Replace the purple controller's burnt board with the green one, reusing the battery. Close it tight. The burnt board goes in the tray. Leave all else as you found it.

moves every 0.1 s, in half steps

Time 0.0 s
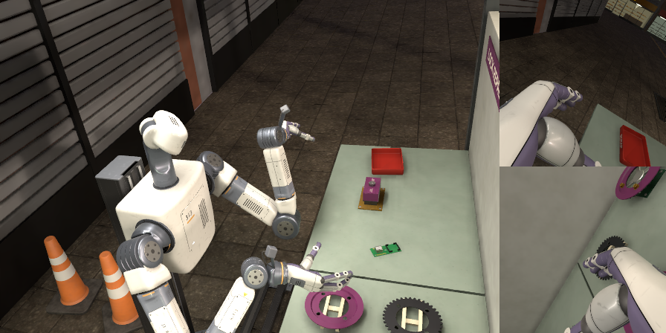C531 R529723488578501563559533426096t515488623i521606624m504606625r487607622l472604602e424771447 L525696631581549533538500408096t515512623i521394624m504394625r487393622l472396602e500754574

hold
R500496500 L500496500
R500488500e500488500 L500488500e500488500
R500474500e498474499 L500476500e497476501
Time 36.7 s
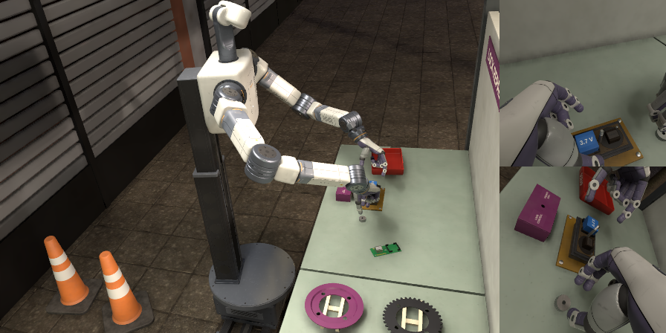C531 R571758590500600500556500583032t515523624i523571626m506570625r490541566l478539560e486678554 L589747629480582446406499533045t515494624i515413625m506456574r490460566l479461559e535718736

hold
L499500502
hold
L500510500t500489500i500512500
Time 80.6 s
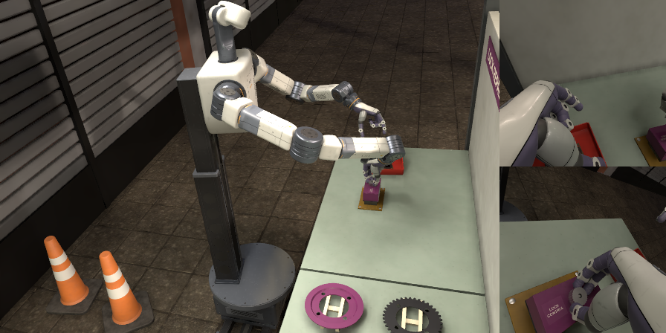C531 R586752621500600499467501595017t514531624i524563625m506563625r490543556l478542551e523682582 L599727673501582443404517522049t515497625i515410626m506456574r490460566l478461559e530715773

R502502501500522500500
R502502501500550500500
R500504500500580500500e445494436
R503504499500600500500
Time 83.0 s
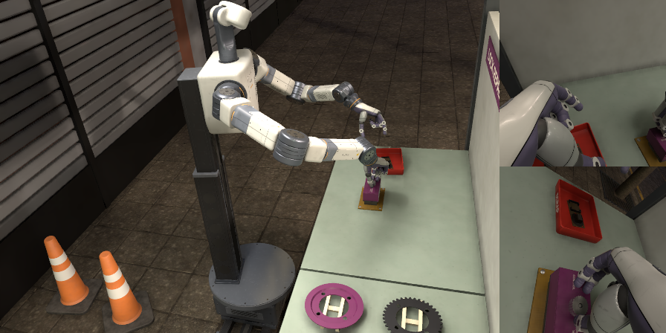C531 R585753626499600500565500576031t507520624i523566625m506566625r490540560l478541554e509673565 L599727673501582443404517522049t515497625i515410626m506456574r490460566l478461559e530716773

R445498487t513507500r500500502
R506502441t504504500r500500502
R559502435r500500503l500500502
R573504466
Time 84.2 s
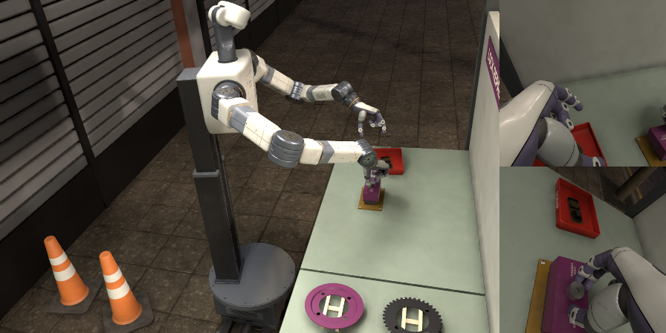C531 R588752618500600500565500576028t516527624i525572626m506569625r490540566l478539559e506674563 L599727674502582443404517522049t515497625i515410626m506456574r490460566l478461559e530716773

R552506514i499494499m500495499e541504533
R495502557i500497500m500499500
R442496563
R427498527
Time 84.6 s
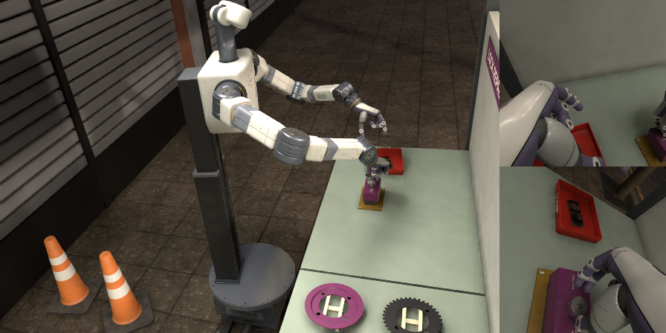C531 R585753626499600500565500576031t508520624i524566625m506567625r490540566l478539559e510672565 L599728673501582443404517522049t515497625i515410626m506456574r490460566l478461559e530715773

R444498486t513508500
R505500443t504504500
R558502437t501501500e508514510
R575504467t499500500m499493498e537510528
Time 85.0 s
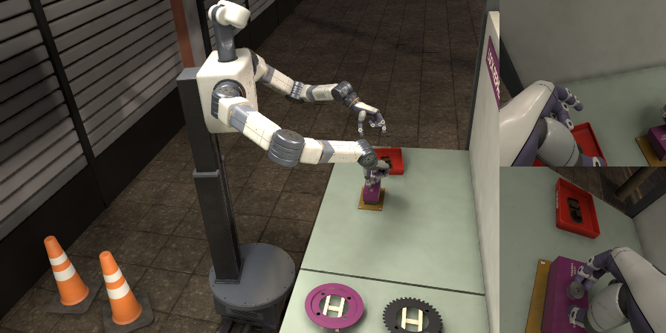C531 R588752618500600501565500576028t516527624i525572626m506569626r490540566l478539559e506673563 L599727674502582443404517522049t515497625i515410626m506456574r490460566l478461559e530715773

R552506514i498494499
R495502557m500499500
R442496563
R427498527
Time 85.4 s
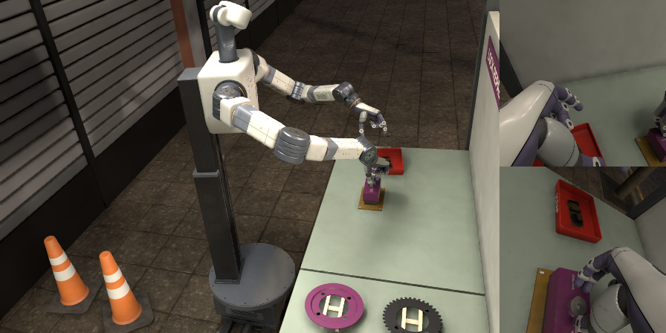C531 R585753626499600500565500576031t508520624i524566625m506567625r490540566l478539559e510672565 L599728673501582443404517522049t515497625i515410626m506456574r490460566l478461559e530715773

R444498486t513508500
R507498444t504504500e480500486
R558502437
R575504467t499500500
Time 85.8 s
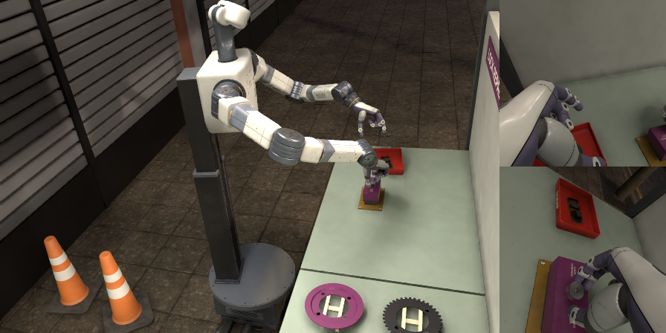C531 R588752618500600501565500576028t516527624i525572626m507569626r490540566l478539559e507672563 L599727674502582443404517522049t515497625i515410626m506456574r490460566l478461559e530715773

R552506514m499495498
R495500557m500499500
R442498563e498470492
R428498525
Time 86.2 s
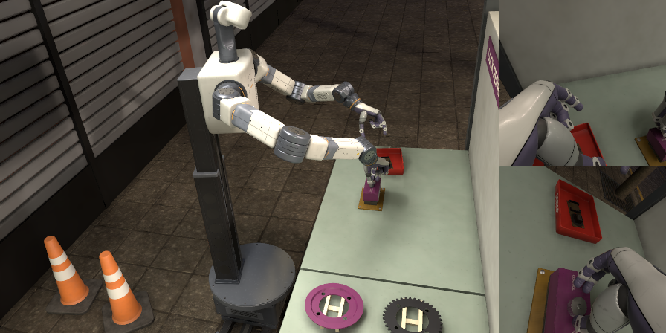C531 R585753626500600500565500576032t508520625i524566625m506566625r490540566l478539559e510671566 L599728673501582443404517522049t515497625i515410626m506456574r490460566l478461559e530715773

R443498490t513509500
R499498469t504504500
R538502478t501501500
R542502487t499500500
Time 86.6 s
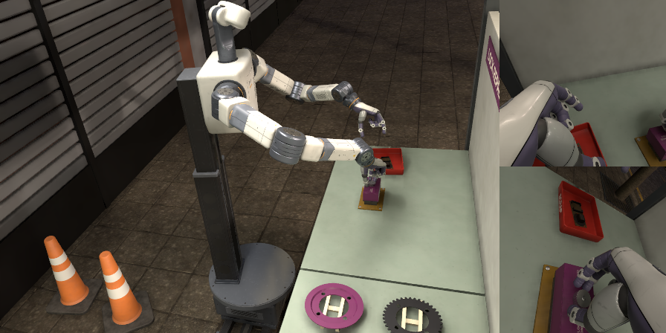C531 R586753622500600500565500576025t516527624i524566625m507568626r490540566l478539559e507671563 L599727673502582443404517522049t515497625i515410626m506456574r490460566l478461559e530716773

Rm499498499
hold
hold
hold
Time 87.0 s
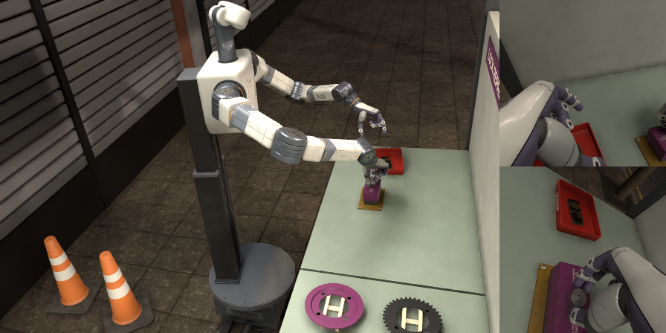C531 R586752622500600500565500576025t515527624i524566625m506567625r490540566l478539559e508671564 L598727673502582443404517522049t515497625i515410626m506456574r490460566l478461559e530716773

R530502497
R548502498
R505500526e516492512
R447500550
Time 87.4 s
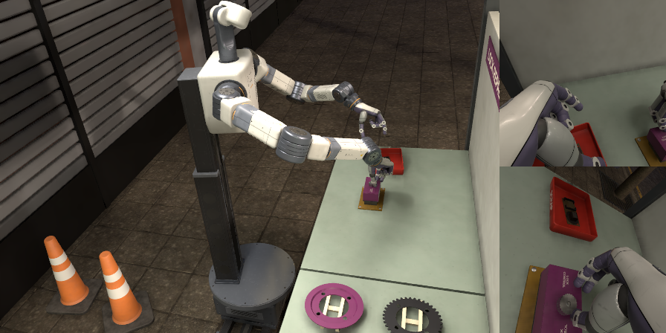C531 R590753624500600500566500576029t506523624i524566625m506567625r490540566l478539559e511672567 L599728673501582443404517522049t515497625i515410626m506456574r490460566l478461559e530715773

R428500525t505503500
R441500486t514509500
R503498444
R556502435t501501500
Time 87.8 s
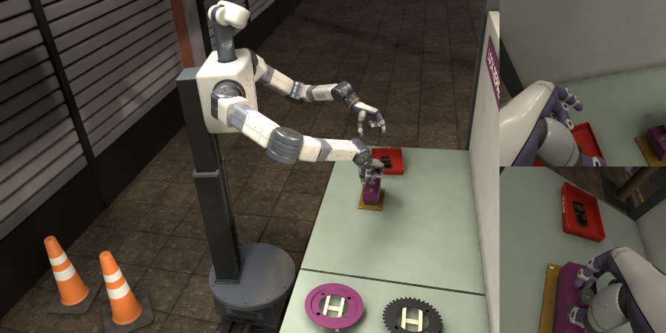C531 R584752620500600501565500576028t517528624i524568626m507574627r490540566l478539559e506670562 L598727674502582443404517522049t515497625i515410626m506456574r490460566l478461559e530715773

R575506467m499493498
R551506516e539504532
R494500559m500499500e525484517
R441498565t499500500e498466492
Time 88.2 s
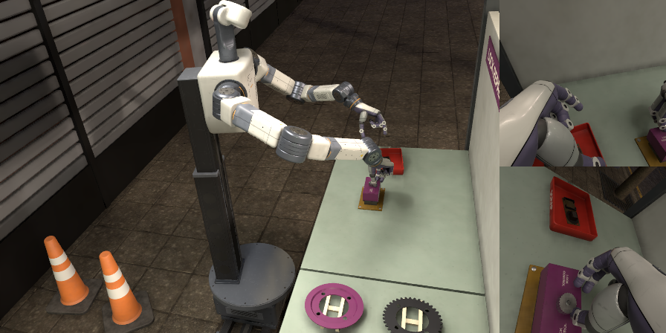C531 R590753624500600500566500576028t506523624i524566625m506567625r490540566l478539559e512671567 L599728673501582443404517522049t515497625i515410626m506456574r490460566l478461559e530715773

R427498527t504501500
R444498486t513509500
R506500441
R556504435t501501500
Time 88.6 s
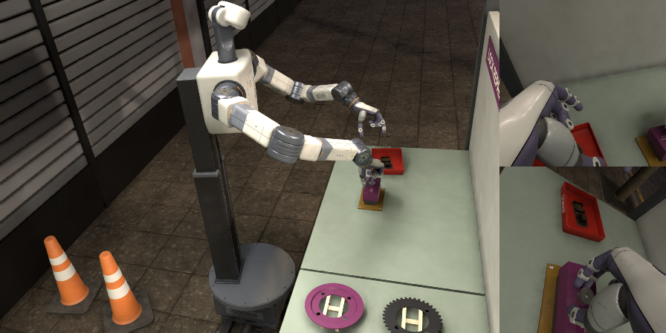C531 R584752620500600501565500576029t516527624i524567626m507575627r490540566l478539559e506669562 L598727674502582443404517522049t515497625i515410626m506456574r490460566l478461559e530716773

R572504468
R553506512m500495498
R495502557e525482517
R444498565
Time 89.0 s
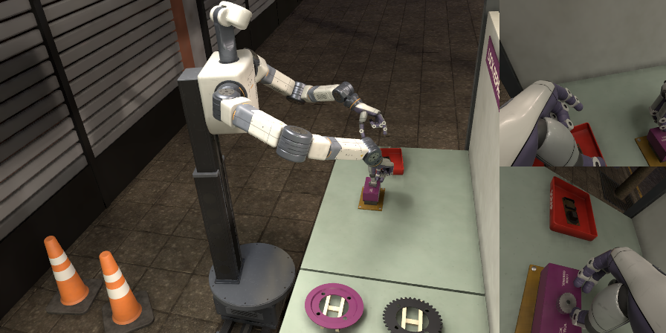C531 R590753624500600500565500576027t506524624i524566625m506566625r490540566l478539559e512671567 L599728673501582443404517522049t515497625i515410626m506456574r490460566l478461559e530716773

R428498528m500501500
R444498486t514508500m500501501
R504500442
R551502437t501501500
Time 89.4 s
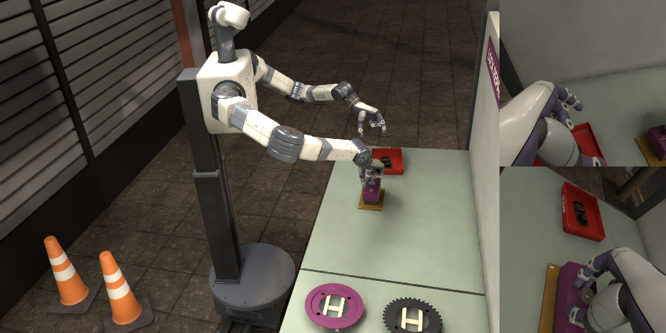C531 R584752620500600501565500576029t517527624i524568626m508575628r490540566l478539559e506669562 L598727674502582443404517522049t515497625i515410626m506456574r490460566l478461559e530716773

R545504471t499500500m498493498
R513506514m499492498e515492511
R493504528t499500500i498494499m500498499e516482509
R491498516i499496499e507490504
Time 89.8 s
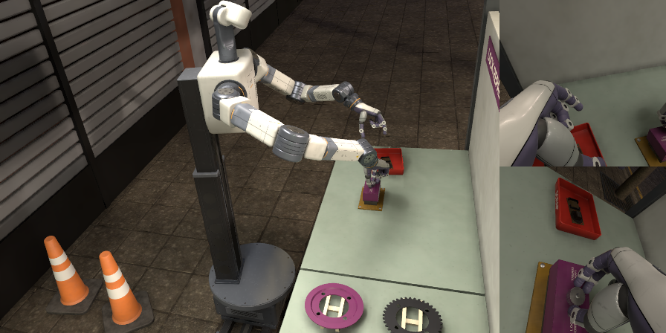C531 R587753621500600500565500576024t515527624i523566625m506566625r490540566l478539559e509669565 L599728673501582443404517522049t515497625i515410626m506456574r490460566l478461559e530715773

Ri500499500m500501500
Ri501501500
hold
Ri500501500
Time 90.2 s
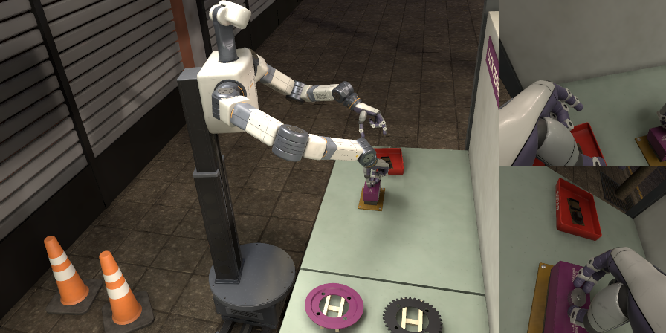C531 R586753622499600500565500576025t515527624i524567625m506566625r490540566l478539559e509669565 L599728673501582443404517522049t515497625i515410626m506456574r490460566l478461559e530715773

hold
R502498501
R503500499
hold
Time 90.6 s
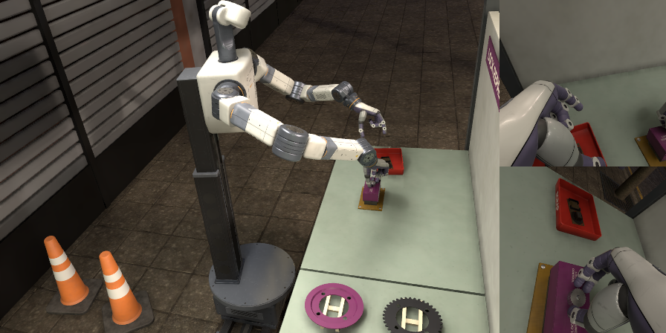C531 R587753622500600500565500576025t515527624i524567625m506566625r490540566l478539559e509669565 L599728673501582443404517522049t515497625i515410626m506456574r490460566l478461559e530715773

hold
hold
R500500500500508500500i500496500m500496500
R500500500500518500500
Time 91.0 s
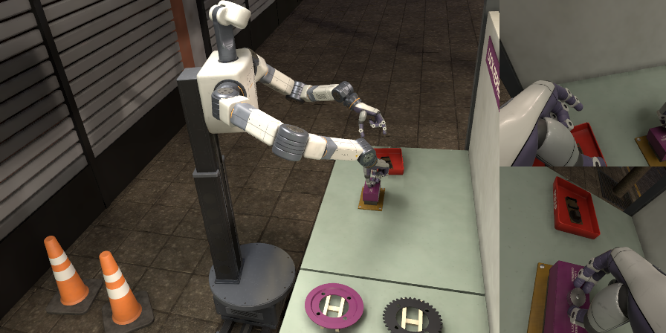C531 R587753622500600500568500573023t515527624i524565625m506565625r490540566l478539559e509669565 L599728673501582443404517522049t515497625i515410626m506456574r490460566l478461559e530715773

R500502500498530499500i500496500m500495500
R497502501499540502500t500504500i500499500m500499500e501476498
R497500501500546500500t501511497i499496498m500497498r500500498l501500499e491506492
R499502502500550500500t502518495i499493498m500494497r500500497l501500497e481536489 Le502498501
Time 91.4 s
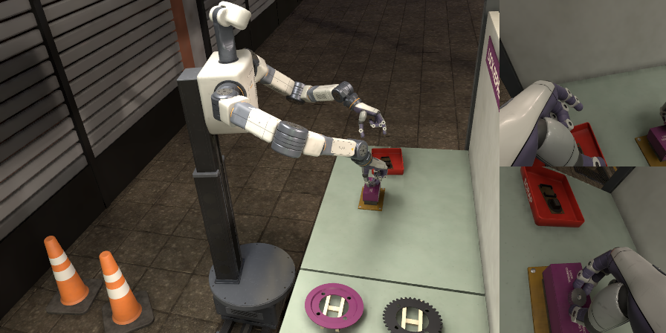C531 R586753622500600500587501549019t514529624i524563625m506563625r490540565l479539559e509666564 L599728673501582443404517522049t515497625i515410626m506456574r490460566l478461559e530716773

R500500500500552500500i499493498m499493497e479552492
R503500499500560500500t505518494i499492497m499491496r500500497l501500497
R503500499500574500500t506520494i498491497m499489496r500500497
R502500501500586500500t508521494i498489497m500489496l500500498
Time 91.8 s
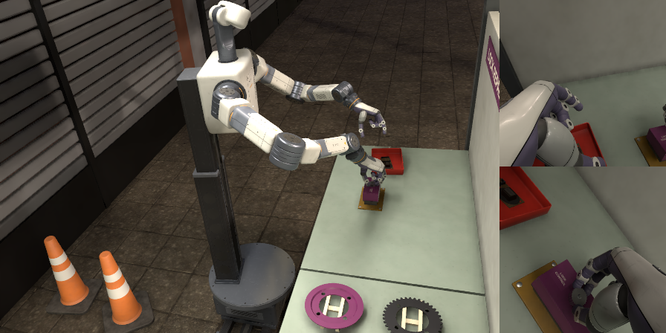C531 R586753622499600501600501504016t510531623i524562625m506562624r491540561l479539555e507676564 L599728673501582443404517522049t515497625i515410626m506456574r490460566l478461559e530715773

R503498499498588499500r500500497l500500498
R503500499498576499500e532524533
R501500498500542500500t511522493i498492497r500501497l500501498
R501500498500514500500
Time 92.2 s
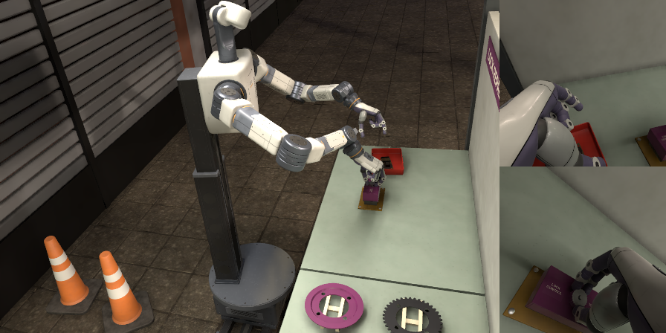C531 R587753622500600501592500462016t509530624i524560625m506562625r491540558l479540553e511681569 L599728674501582443404517522049t515497625i515410626m506456574r490460566l478461559e530715773

Rt514522492l500501498
Rr499501499l500501499
R501500498500516500500
R501500498500552500500
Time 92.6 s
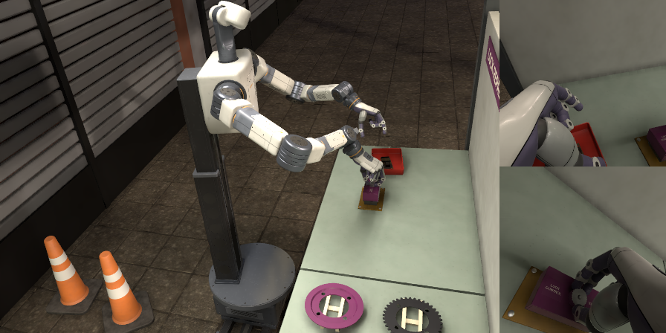C531 R586753622500600501588500453016t510531623i525561625m506561625r490541557l478541552e512682570 L599727673501582443404517522049t515497625i515410626m506456574r490460566l478461559e530715773

R503500499500566500500t514522493i497491497m499488495r500501499l500501499
R502500504500542500500
Rt516522492i497489496m499492496r500501499
hold
